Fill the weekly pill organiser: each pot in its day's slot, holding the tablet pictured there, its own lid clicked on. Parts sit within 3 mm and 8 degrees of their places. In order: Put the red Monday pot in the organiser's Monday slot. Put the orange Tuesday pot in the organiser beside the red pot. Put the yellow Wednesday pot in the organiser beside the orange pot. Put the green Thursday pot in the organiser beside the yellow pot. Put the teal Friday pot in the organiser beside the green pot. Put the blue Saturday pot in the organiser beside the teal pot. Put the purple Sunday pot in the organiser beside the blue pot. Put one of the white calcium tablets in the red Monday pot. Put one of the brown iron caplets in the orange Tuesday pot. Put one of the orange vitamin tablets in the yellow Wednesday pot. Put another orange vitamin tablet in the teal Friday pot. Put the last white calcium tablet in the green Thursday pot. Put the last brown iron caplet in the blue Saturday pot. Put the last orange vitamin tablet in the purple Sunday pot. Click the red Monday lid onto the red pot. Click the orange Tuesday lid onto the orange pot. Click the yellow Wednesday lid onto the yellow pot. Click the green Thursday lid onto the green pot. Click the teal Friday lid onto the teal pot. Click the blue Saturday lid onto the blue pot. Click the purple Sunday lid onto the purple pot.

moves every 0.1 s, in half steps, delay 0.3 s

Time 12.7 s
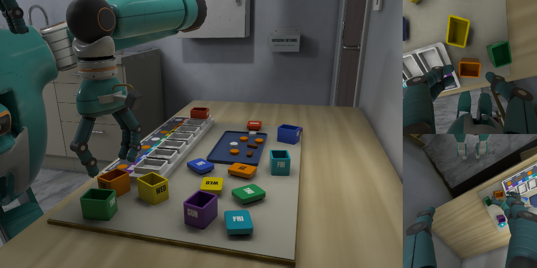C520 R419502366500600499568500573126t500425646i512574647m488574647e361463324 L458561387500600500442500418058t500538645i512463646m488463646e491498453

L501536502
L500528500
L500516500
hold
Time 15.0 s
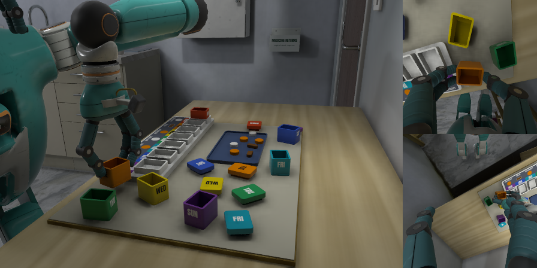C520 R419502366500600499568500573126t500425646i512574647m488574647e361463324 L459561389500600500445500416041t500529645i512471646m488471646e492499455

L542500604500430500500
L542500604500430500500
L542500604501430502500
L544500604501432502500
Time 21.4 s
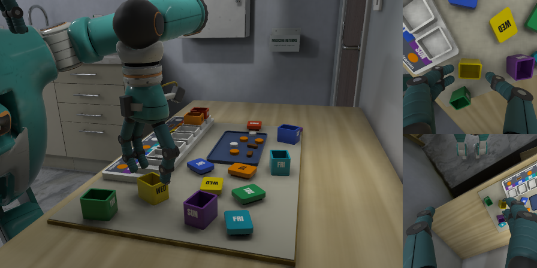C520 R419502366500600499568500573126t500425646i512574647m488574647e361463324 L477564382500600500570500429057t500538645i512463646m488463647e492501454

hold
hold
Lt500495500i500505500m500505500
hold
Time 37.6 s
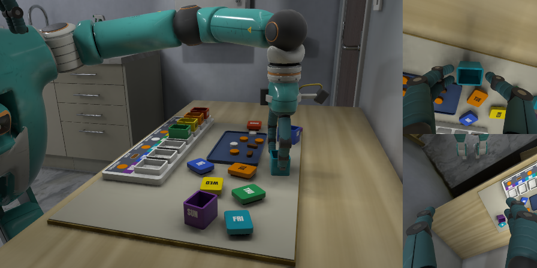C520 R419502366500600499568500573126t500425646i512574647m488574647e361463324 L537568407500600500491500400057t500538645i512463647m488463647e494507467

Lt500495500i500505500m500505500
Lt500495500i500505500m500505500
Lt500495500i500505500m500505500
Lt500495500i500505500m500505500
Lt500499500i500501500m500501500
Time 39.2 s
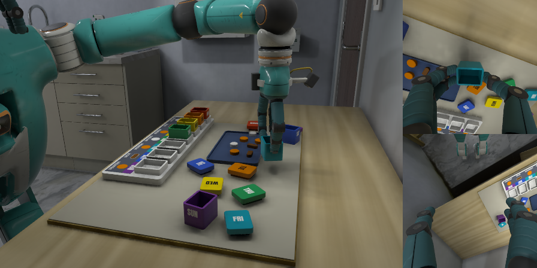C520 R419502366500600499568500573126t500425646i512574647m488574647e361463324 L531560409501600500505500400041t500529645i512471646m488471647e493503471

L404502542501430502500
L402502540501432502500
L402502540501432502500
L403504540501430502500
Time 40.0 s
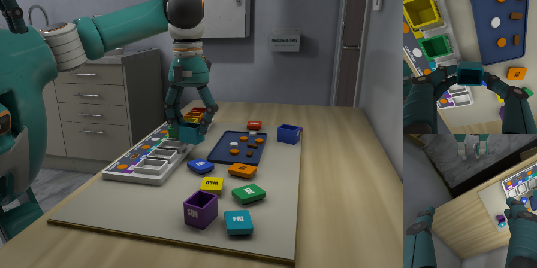C520 R419502366500600499568500573126t500425646i512574647m488574647e361463324 L490558426501600500587499451041t500529645i512471646m488471647e484497499

L492502502
hold
hold
hold
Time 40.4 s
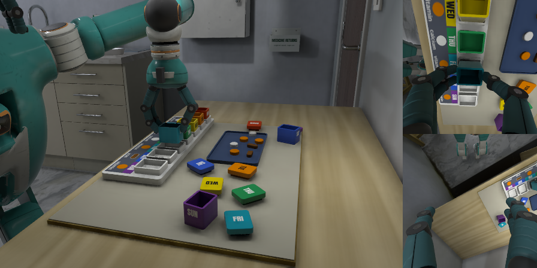C520 R419502366500600499568500573126t500425646i512574647m488574647e361463324 L481559430501600500596499472041t500529645i512471646m488471647e481496504

L500504500
L501508502
L502510501
L502512499
L500512500
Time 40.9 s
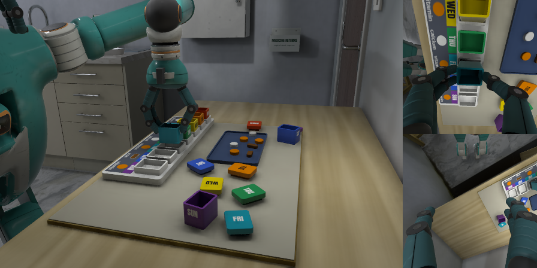C520 R419502366500600499568500573126t500425646i512574647m488574647e361463324 L481559430500600500596500472041t500529645i512471646m488471647e481496504

L498512501
L500510500
L500510500
L500510500
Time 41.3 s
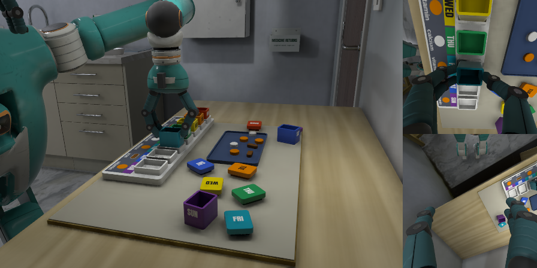C520 R419502366500600499568500573126t500425646i512574647m488574647e361463324 L481562430500600500596500472041t500529645i512471646m488471647e481496504

hold
hold
hold
L500500500t500490497i500508498m500508498
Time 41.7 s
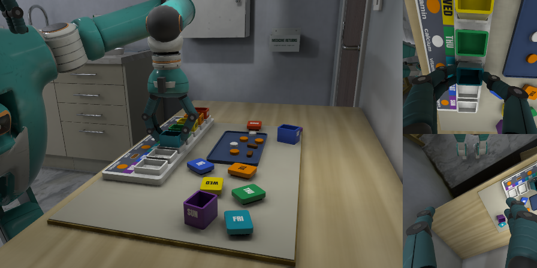C520 R419502366500600499568500573126t500425646i512574647m488574647e361463324 L481564430500600500596500472041t500529645i512471646m488471647e481497504

L500502500t500499500i500501500m500501500
L500500500t500501500i500499500m500499500
Lt500502500i500497500m500497500
L500498500t500503500i500496500m500496500
L500494500t500506500i500493500m500493500
L502474501i500495500m500495500
L511454503500502500500
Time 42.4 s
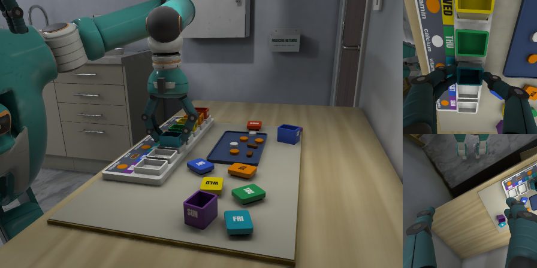C520 R419502366500600499568500573126t500425646i512574647m488574647e361463324 L481564430500600500596500472045t500532645i512469647m488469647e481497504

L545456511500506500500t500502500
L582470521500512500500
L601486528501514502500
L605494529500514500500
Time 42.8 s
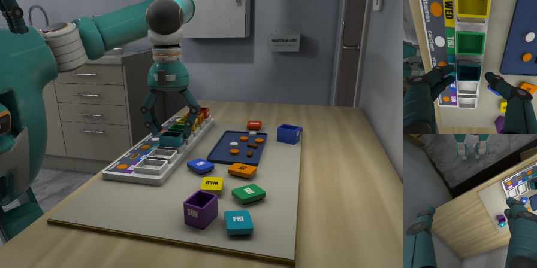C520 R419502366500600499568500573126t500425646i512574647m488574647e361463324 L482559430500600500596500471056t500537645i512464647m488464647e481496504

L604498527500514500500e503498495
L604500527499516498500
L606500526499516498500
L604502527501516498500
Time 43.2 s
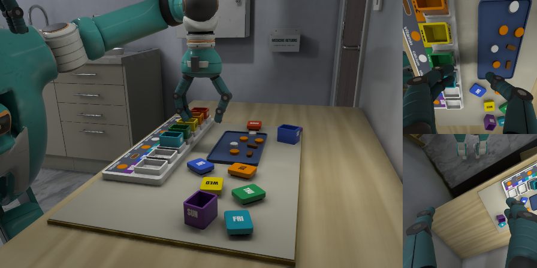C520 R419502366500600499568500573126t500425646i512574647m488574647e361463324 L502555435499600500593501463057t500538645i512463647m488463647e480496506

L606500526499516498500
L604502527499516498500
L604508525499514498500
L597516523501514498500
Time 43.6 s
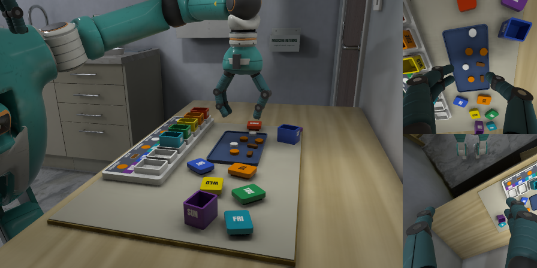C520 R419502366500600499568500573126t500425646i512574647m488574647e361462324 L524555441499600500588501452057t500538645i512463647m488463647e482497502

L570526518501510498500e520512456
L541532511499506498500
L518520503
L504508501
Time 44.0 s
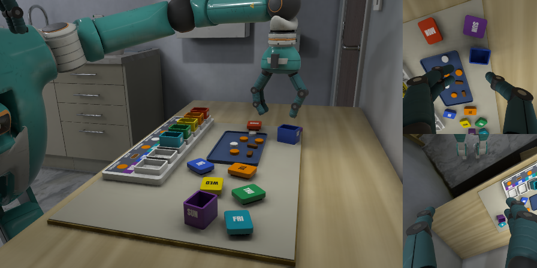C520 R419502366500600499568500573126t500425646i512574647m488574647e361462324 L546556447499600500582501443057t500538645i512463647m488463647e488500492

hold
hold
L500518500502502499500
L500534500
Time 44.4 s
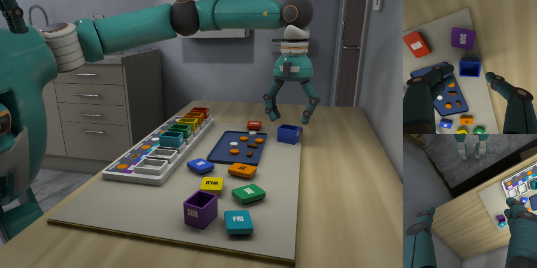C520 R419502366500600499568500573126t500425646i512574647m488574647e361462324 L552561448499600500581500441057t500538645i512463647m488463647e489502489

L500536500500502500500
L500528500
L500516500
hold
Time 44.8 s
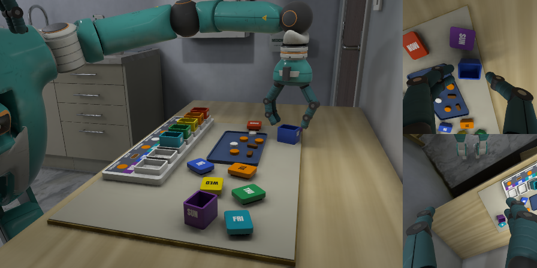C520 R419502366500600499568500573126t500425646i512574647m488574647e361462324 L551564448500600501580501440057t500538645i512463647m488463647e489503489

hold
Lt500496500i500504500m500504500
Lt500495500i500505500m500505500
Lt500495500i500505500m500505500
Lt500495500i500505500m500506500
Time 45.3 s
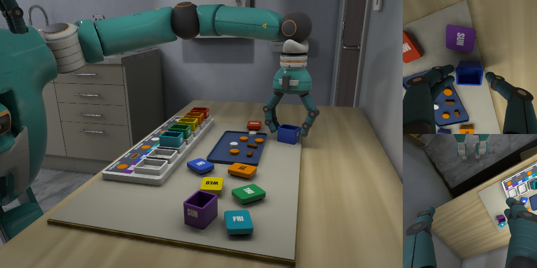C520 R419502366500600499568500573126t500425646i512574647m488574647e361462324 L552568448500600500580500440057t500538645i512463647m488463647e490504489

Lt500495500i500505500m500506500
Lt500495500i500505500m500506500
Lt500499500i500501500m500501500
Lt500493498i500505499m500506498
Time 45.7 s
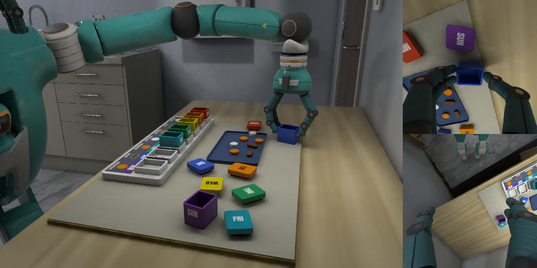C520 R419502366500600499568500573126t500425646i512574647m488574647e361462324 L552568448500600500580500440046t500532645i512469647m488469647e490504489

Lt500486496i500510498m500511497
Lt500481495i500514497m500515496
L500498500
L500478500t500482495i500514496m500515496
L496452499
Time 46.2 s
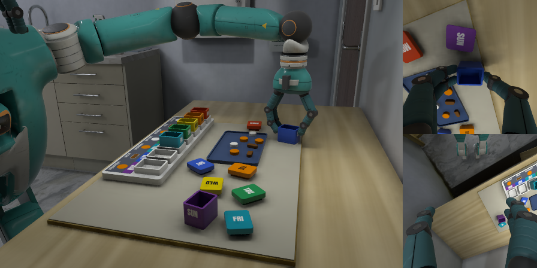C520 R419502366500600499568500573126t500425646i512574647m488574647e361462324 L552568448500600500580500440042t500530645i512471647m488471647e490504489

L483432493500498500500
L464426484500496500500
L438444475500492500500
L419470466500488500500
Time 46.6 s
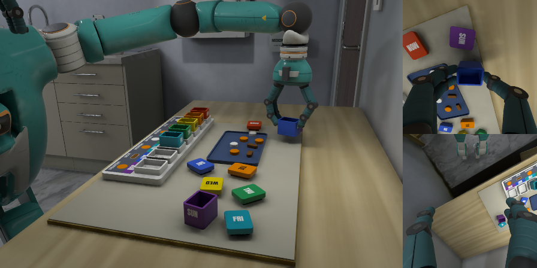C520 R419502366500600499568500573126t500425646i512574647m488574647e361462324 L551562448500600500580500440041t500530645i512471646m488471647e489503489

L409488463501486502500
L408496459501486502500
L406500460501486502500
L406502460500488500500
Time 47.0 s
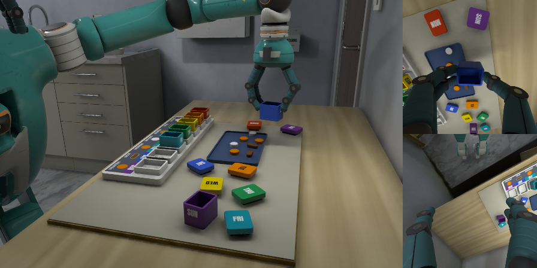C520 R419502366500600499568500573126t500425646i512574647m488574647e361462324 L537552442501600500584500445041t500530645i512471646m488471647e486498495

L406500460500488500500
L406500460501486502500e498490499
L407500462499486502500e500488492
L409500461499486502500
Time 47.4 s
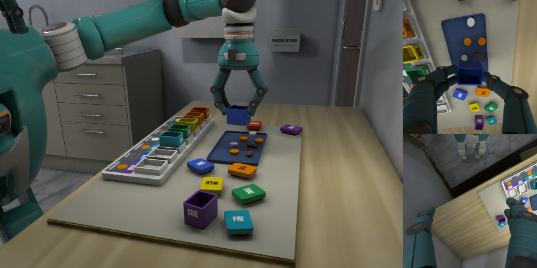C520 R419502366500600499568500573126t500425646i512574647m488574647e361462324 L517551433501600500589499454041t500530645i512471646m488471647e484496500

L408502459501486502500
L406504460501488502500
L409510461500488500500
L418520464500488500500
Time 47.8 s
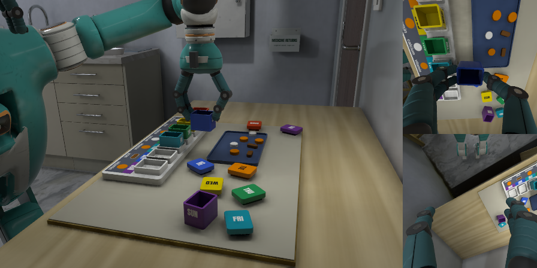C520 R419502366500600499568500573126t500425646i512574647m488574647e361463324 L496551425501600500593500463041t500530645i512471646m488471647e483495499

L447532476
L478538490499496502500
L498526499
hold
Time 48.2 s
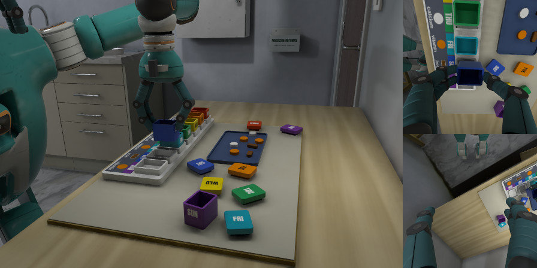C520 R419502366500600499568500573126t500425646i512574647m488574647e361463324 L478554417501600500596499471041t500530645i512471646m488471647e486494491

hold
L500500500
hold
L500506500
L500510500500502500500
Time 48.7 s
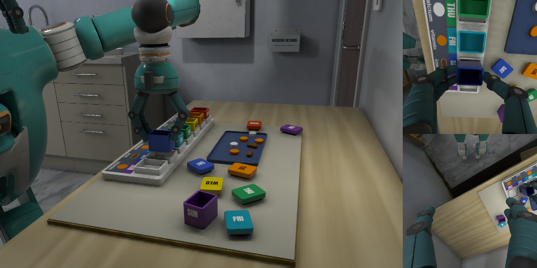C520 R419502366500600499568500573126t500425646i512574647m488574647e361463324 L477559416500600500596500472041t500530645i512471646m488471647e487496490

L500512500
L500512500
L500512500
L500510500
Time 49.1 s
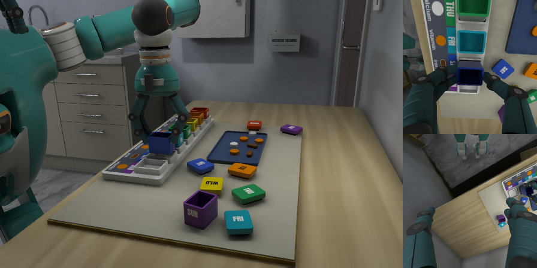C520 R419502366500600499568500573126t500425646i512574647m488574647e361463324 L477560416500600500596500471041t500530645i512471646m488471647e487496490

L500510500
L500512500
L500510500
L500506500
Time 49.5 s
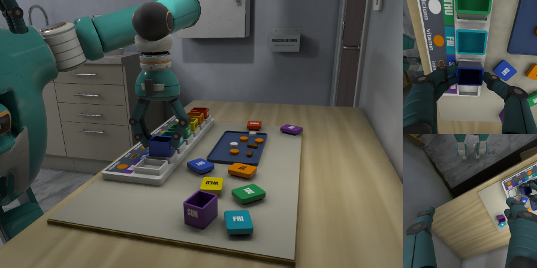C520 R419502366500600499568500573126t500425646i512574647m488574647e361463324 L477563416500600500596500471041t500530645i512471646m488471647e488497490

hold
hold
L500500500t500485496i500512497m500513497
Lt500494499i500505499m500505499
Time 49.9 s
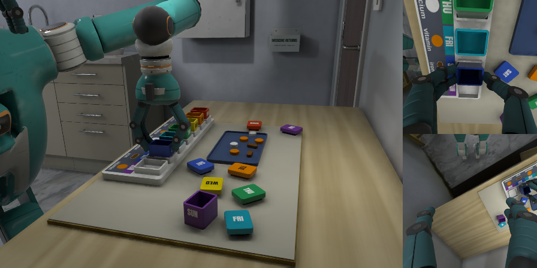C520 R419502366500600499568500573126t500425646i512574647m488574647e361463324 L477564416500600500596500471041t500530645i512471646m488471647e488498489

Lt500501500i500499500m500499500
Lt500502500i500498500m500498500
L500498500t500503500i500497500m500497500
L500494500t500503500i500496500m500496500
L501476498500498500500t500506500i500494500m500494500e497488497
L505460488500490500500t500505500e499484490
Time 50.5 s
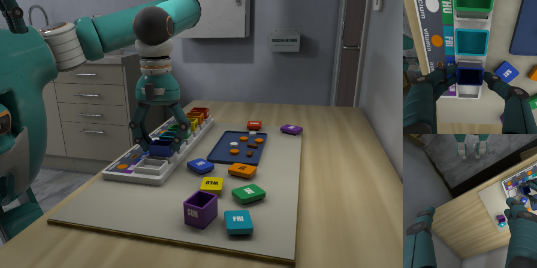C520 R419502366500600499568500573126t500425646i512574647m488574647e361463324 L477564416500600500596500471046t500532645i512469647m488470647e488498489

L516462457500470500500e509488460
L528472429500448500500e517494432
L536486412500436500500e518498415
L537494409500434500500
